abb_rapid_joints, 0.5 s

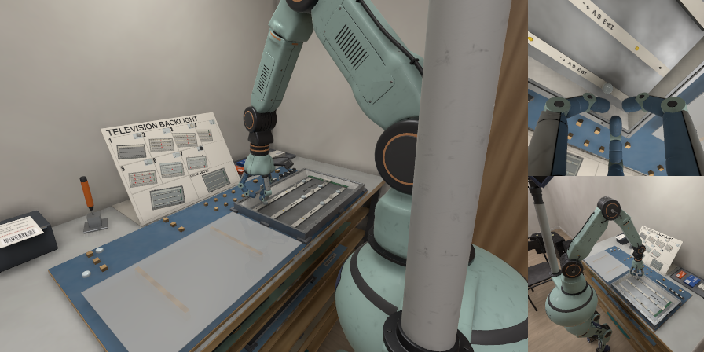R joints 14 31 115 3 28 -112, 416 -112 47, 0 0 -100, -9 100 0, 20, tips 0 -18 132, 16 9 133, -16 9 132. Torso joints 287. Base. Camera -83 498 440, 58 -73 -37, -78 -62 1
MoveAbsJ [14.2,30.7,114.7,3.3,27.7,-112.1], vmax, fine, tool0;
g_MoveTo 20.4;
Set_thumb [0.0,-18.0,132.1];
Set_index [15.9,8.9,132.9];
Set_middle [-16.2,8.8,132.3];
Set_torso [287.3];
Set_base [0.0,0.0,0.0];

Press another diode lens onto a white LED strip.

MoveAbsJ [0.5,33.0,108.1,0.4,32.9,-98.6], vmax, fine, tool0;
g_MoveTo 20.8;
Set_thumb [0.0,-18.1,132.1];
Set_index [16.1,8.9,132.9];
Set_middle [-15.9,8.3,132.4];
Set_base [0.0,-0.2,0.0];
